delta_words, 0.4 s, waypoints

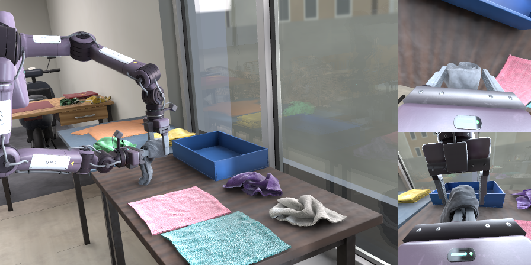R -205 421 1430, 78 7 62, 63 0 -78, 4. L -186 423 1450, 0 100 0, 62 0 -78, 85. Base. Camera 544, -2 25 97, 100 8 0

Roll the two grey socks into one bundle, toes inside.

R right 0 tipaway 0 close 4 L right 2 down 4 near 1 tipaway 0 close 40 B500500500
